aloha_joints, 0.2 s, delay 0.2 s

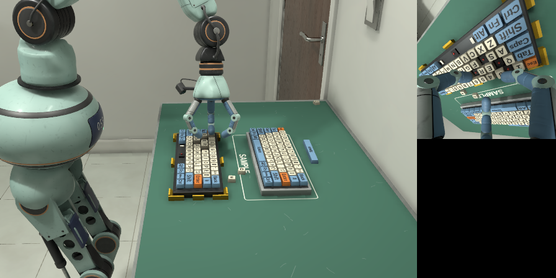R joints 16 33 116 -33 27 -15, 421 -188 61, 0 -27 -96, 87 47 -14, 56, tips 0 -35 137, 31 18 138, -31 18 137. Torso joints 318. Base. Camera 380 -1203 540, 3 90 -43, 100 -3 0
[0.271, 0.568, 2.027, -0.571, 0.468, -0.270, 0.39, 0.000, -0.035, 0.137, 0.031, 0.018, 0.138, -0.031, 0.018, 0.137, 0.318, 0.000, 0.000, 0.000]

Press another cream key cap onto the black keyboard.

[0.260, 0.553, 2.031, -0.561, 0.481, -0.271, 0.39, 0.000, -0.036, 0.137, 0.031, 0.018, 0.137, -0.031, 0.018, 0.136, 0.318, 0.000, 0.000, 0.000]
